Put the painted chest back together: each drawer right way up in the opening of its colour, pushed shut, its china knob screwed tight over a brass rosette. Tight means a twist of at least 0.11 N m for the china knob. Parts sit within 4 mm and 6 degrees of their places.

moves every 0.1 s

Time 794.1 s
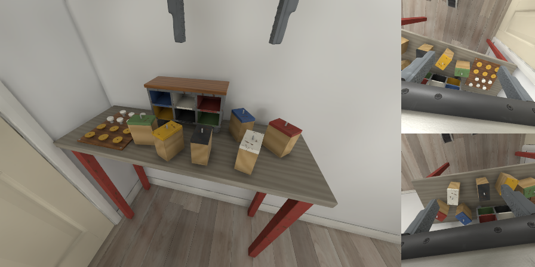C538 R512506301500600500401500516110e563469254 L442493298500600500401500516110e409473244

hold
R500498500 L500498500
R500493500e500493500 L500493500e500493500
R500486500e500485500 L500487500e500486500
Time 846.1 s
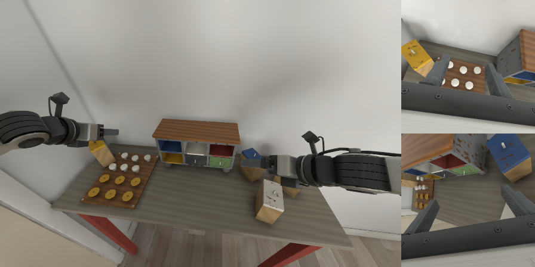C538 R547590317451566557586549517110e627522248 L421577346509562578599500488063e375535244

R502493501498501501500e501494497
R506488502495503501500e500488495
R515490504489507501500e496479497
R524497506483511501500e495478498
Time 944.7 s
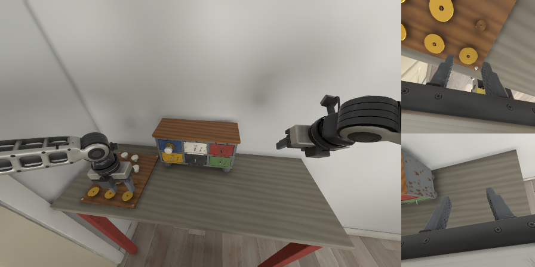C538 R574578326507583556599500489062e624515250 L434620314500600500600500503050e382540270

L500506500
L500513499
L500519499e504503507
L500520499e504503507
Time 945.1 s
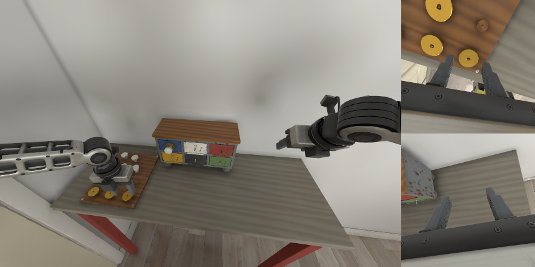C538 R574578326507583556599500489062e624515250 L434625314500600500600500503050e383541272

L501516500e503502506
L500510499
L500504501
L500502500
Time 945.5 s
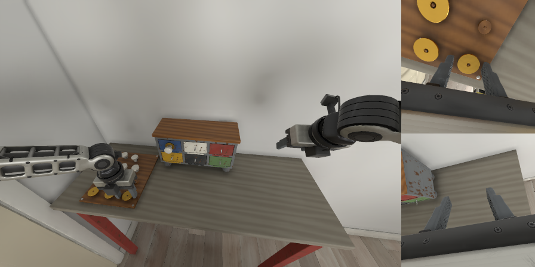C538 R574577326507583556599500489062e624515250 L434629314500600500600500503050e384541274

hold
hold
L500500500500500500478
hold
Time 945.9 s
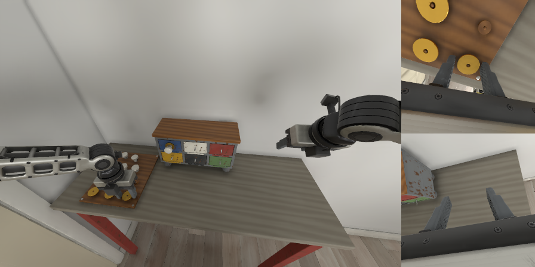C538 R574577326507583556599500489062e624515250 L434630314500600500600500502037e384541274

hold
hold
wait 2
L500492500
L503483501502500500500
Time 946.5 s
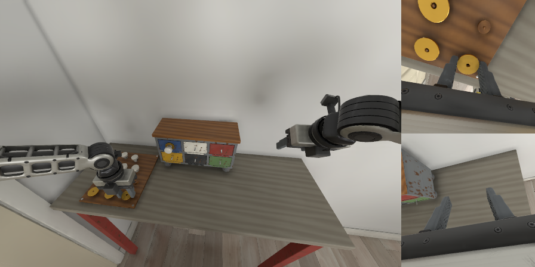C538 R574577326507583556599500489062e624515250 L434627314500600501600500502037e384541273

L516474508511500499500
L531471516521500499500
L543476522529500498500
L551482525534500497500
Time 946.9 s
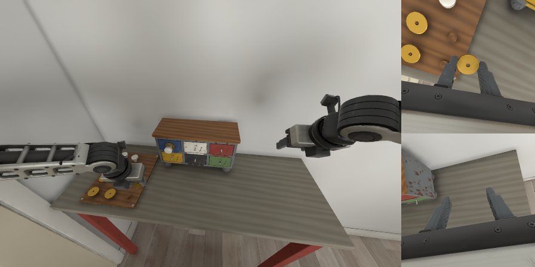C538 R574577326507583556599500489062e624515250 L448617321502594533600497502037e384540274

L554485524536500496500
L554484522537500495500
L553482519538500495500
L552480517538501495500
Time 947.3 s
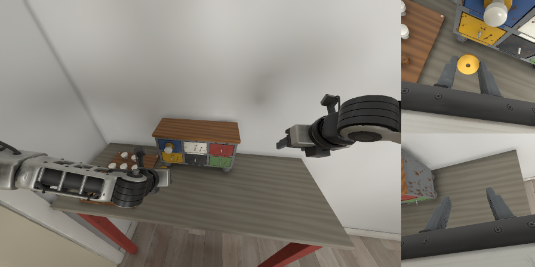C538 R574577326507583556599500489062e624515250 L469611329506568573600492499037e397551288

L550477514538501495500e549536529
L549475512537501495500
L547475513536501495500
L542478515532501496500
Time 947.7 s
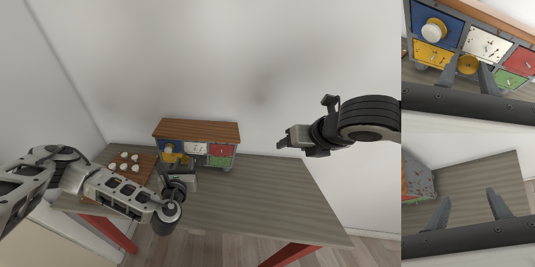C538 R574577326507583556599500489062e624515250 L492600335511514598599486491037e418566298

L528485516521501497500
L514492516510500499500
L504497511
L501499504
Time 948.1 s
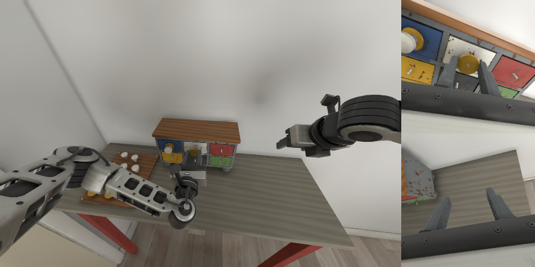C538 R574577326507583556599500489062e624515250 L498597340511500599598486489037e427569301

hold
hold
L500500501
L501500503
L501500505
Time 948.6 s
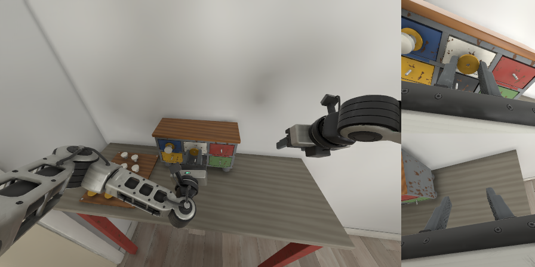C538 R574577326507583556599500489062e624515250 L498597341511500599598486489037e427569301

L501500505
L500500506
L500499506
L500499506e501495502
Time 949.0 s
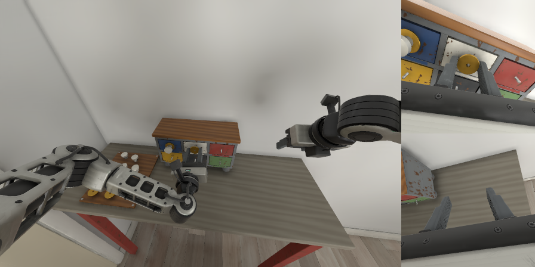C538 R574577326507583556599500489062e624515250 L498597344511500599598486489037e427568301

L501500506
L501500505
L500500503
hold
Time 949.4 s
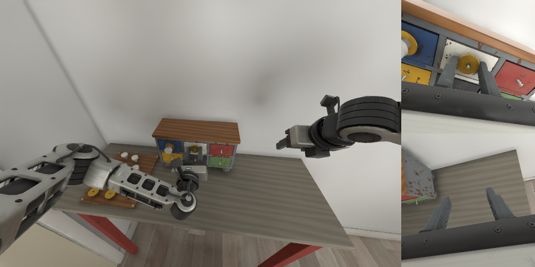C538 R574578326507583556599500489062e624515250 L498597346511500599598486489037e427567302

L500500500
hold
L500500500500501500514
hold
L500500500
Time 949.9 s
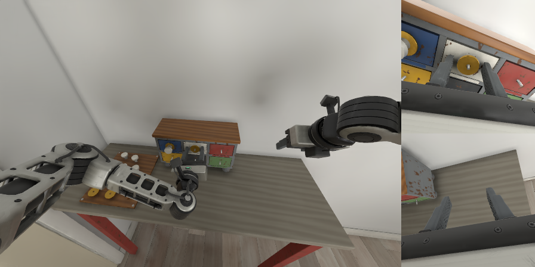C538 R574578326507583556599500489062e624515250 L498597346512500599598486488051e427567302

hold
L500500499
L500500493
L498501486500500499500
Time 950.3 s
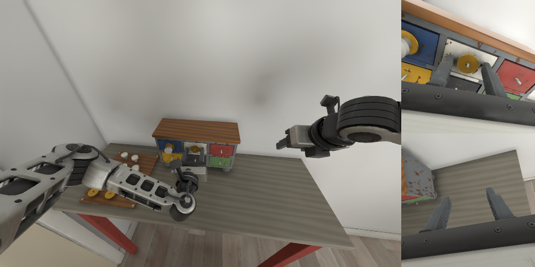C538 R574578326507583556599500489062e624515250 L498597345512500599598486488051e427567301

L493503478497500497500
L486506472492499494500
L475512476484498488500
L465517485476497483500e460490485
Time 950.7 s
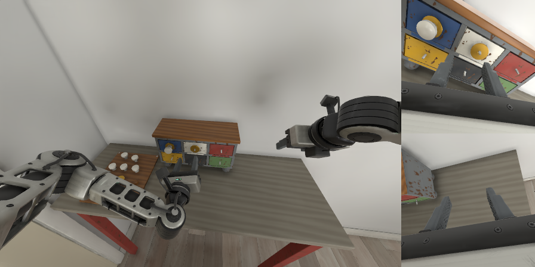C538 R574578326507583556599500489062e624515250 L490601334511516598596472493051e420569298

L461519491473495480500
L461519494472492480500
L462518497472490481500
L462516499472488481500
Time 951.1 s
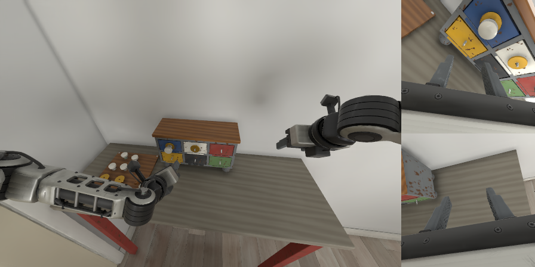C538 R574577326507583556599500489062e624515250 L474609332510552585582448522051e401561288

L463514502472485482500
L463511505473484484494
L464508508473482486500
L464506509474480487500
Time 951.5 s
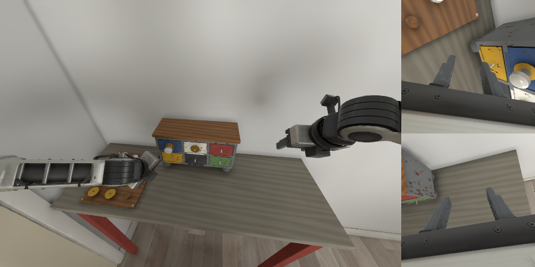C538 R574577326507583556599500489062e624515250 L458613334507579561559448562045e389550279

L465505511474478489500
L465504512474477490500
L466503513474476492500
L466503512475475495500
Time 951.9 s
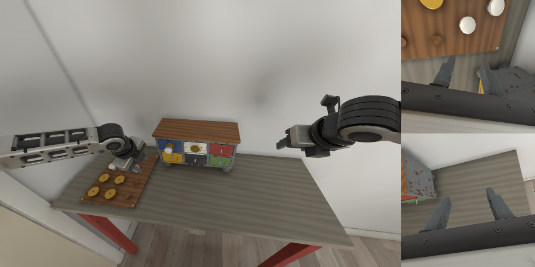C538 R574577326507583556599500489062e624515250 L442614340503596529525471592045e387545278

L468504512476476497500e511496517
L471505511478478499500
L479508508484484500500
L488511504491490500500
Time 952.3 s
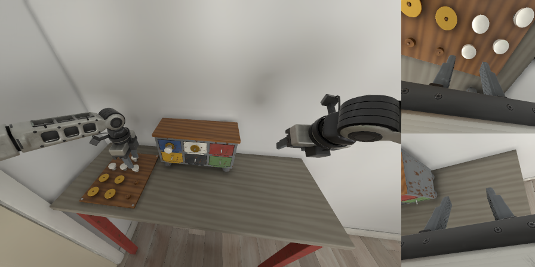C538 R574577326507583556599500489062e624515250 L432617344500600502497498600045e392545284

L495508501496495501500
L499503500
hold
hold
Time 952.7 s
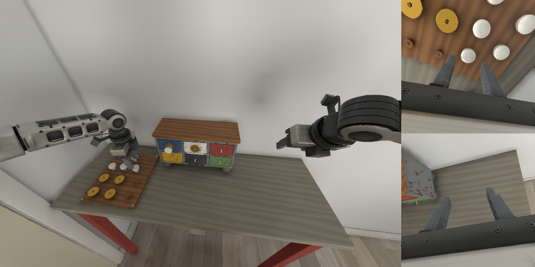C538 R574577326507583556599500489062e624515250 L431618344500600500494500600045e393546286

L500506500
L499513500
L500519500
L500521500
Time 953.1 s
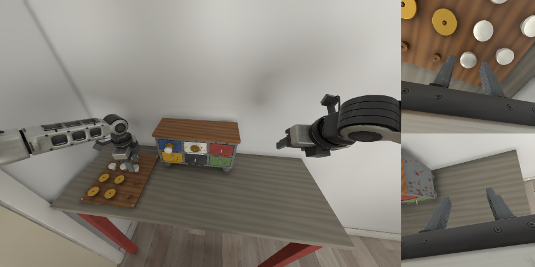C538 R574577326507583556599500489062e624515250 L431624344500600500495500600045e394547286

L500516500
L500510500
L500505501
hold
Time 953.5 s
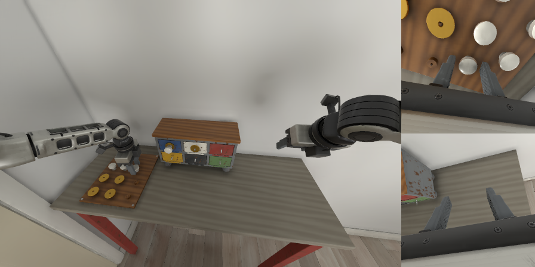C538 R574577326507583556599500489062e624515250 L431628344499600500495500600045e395549287

hold
L500500500500500499477
hold
L500500500500500500500
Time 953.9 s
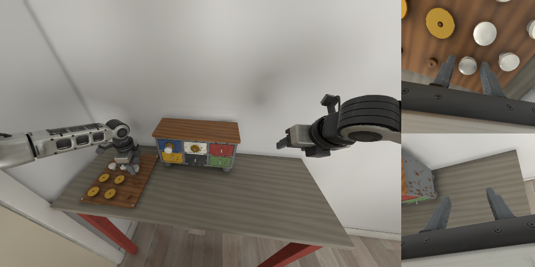C538 R574577326507583556599500489062e624515250 L431628344500600500495500600045e395550287

hold
hold
hold
hold
hold
